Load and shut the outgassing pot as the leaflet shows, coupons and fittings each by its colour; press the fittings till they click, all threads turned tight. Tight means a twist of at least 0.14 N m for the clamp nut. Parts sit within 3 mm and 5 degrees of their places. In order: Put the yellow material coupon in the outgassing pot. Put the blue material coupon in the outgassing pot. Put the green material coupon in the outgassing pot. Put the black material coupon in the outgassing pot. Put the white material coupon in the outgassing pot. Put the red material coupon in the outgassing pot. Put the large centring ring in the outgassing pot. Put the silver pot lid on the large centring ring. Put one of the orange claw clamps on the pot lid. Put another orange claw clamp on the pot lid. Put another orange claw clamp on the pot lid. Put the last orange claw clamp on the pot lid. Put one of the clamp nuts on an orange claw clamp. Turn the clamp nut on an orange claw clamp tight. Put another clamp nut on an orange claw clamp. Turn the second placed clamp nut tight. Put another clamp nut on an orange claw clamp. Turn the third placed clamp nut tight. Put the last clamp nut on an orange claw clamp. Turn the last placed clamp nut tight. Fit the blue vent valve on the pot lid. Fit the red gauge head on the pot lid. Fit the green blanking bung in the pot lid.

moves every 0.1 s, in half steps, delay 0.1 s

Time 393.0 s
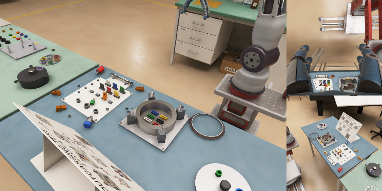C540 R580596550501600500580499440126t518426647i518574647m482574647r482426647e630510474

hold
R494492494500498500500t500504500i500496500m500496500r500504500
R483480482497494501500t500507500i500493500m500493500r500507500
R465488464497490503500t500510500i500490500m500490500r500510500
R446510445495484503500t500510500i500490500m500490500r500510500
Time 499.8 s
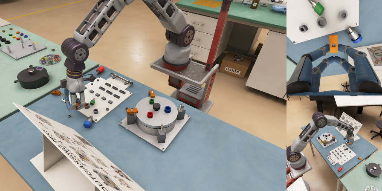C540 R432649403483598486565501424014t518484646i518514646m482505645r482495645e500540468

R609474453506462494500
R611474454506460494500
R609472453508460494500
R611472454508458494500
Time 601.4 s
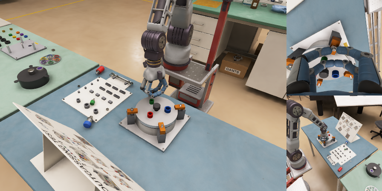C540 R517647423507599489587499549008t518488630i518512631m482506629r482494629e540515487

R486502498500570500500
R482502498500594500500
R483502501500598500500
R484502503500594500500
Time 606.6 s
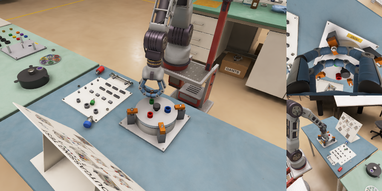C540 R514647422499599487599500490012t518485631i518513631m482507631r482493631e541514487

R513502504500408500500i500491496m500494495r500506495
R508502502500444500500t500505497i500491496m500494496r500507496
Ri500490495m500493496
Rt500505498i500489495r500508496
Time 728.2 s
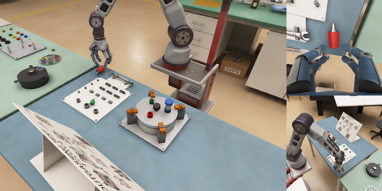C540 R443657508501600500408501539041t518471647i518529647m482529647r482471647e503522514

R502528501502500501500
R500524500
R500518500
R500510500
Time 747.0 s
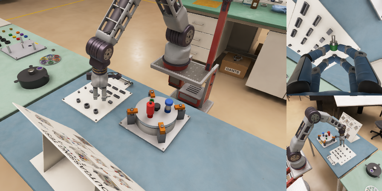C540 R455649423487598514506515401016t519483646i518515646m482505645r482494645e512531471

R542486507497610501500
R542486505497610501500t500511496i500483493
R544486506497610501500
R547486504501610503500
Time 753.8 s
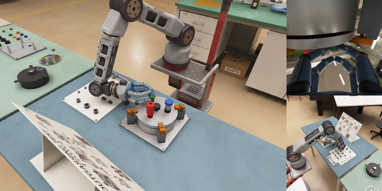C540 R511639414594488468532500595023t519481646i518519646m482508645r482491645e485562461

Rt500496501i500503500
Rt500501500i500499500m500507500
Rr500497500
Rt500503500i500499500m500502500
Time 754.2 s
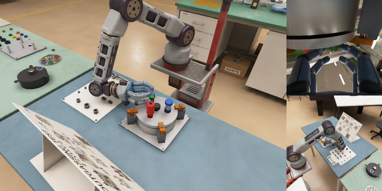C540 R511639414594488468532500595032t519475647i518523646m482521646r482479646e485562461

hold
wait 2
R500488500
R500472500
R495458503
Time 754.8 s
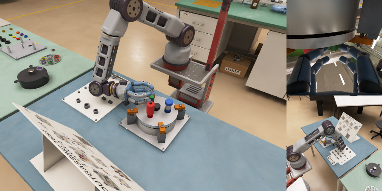C540 R511638413594488468532500595028t519478647i518522646m482522646r482478646e485561461

R489448503t500498500i500502500m500502500r500498500
R481438507t500494500i500506500m500506500r500494500
R474432510t500491500i500509500m500509500r500491500
R469428511t500489500i500511500m500511500r500489500
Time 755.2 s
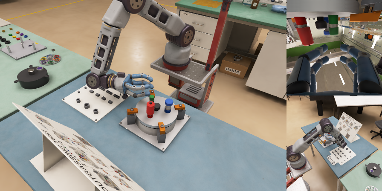C540 R509627414594488468532500595033t519476647i518524646m482524646r482476646e488554465

R470430509t500489500i500511500m500511500r500489500
R474436510t500489500i500511500m500512500r500488500
R476448509t500492500i500509500r500491500
R484466505t500495500
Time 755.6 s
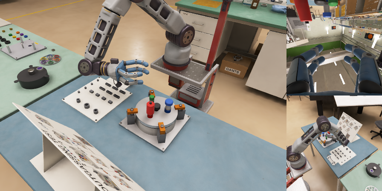C540 R502612417594488468532500595059t519462647i518537647m482537646r482463646e491546472

R489482503500502500500
R495492503
hold
hold
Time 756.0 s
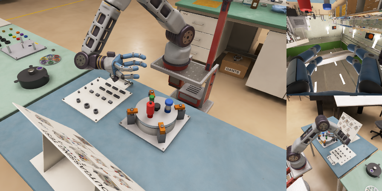C540 R500607417594489467533500594069t519457647i518542646m482542646r482458646e491543474

hold
hold
hold
hold
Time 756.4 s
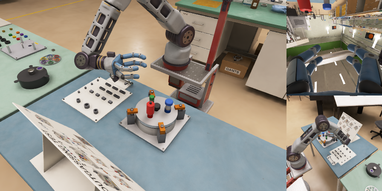C540 R500607417594488467533500594069t519457647i518542646m482542646r482458646e491543474

hold
hold
hold
hold
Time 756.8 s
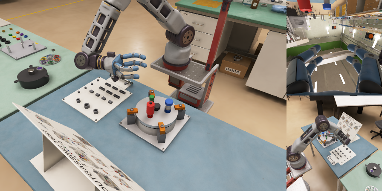C540 R500607417594488467533500594069t519457647i518542646m482542646r482458646e491543474

done
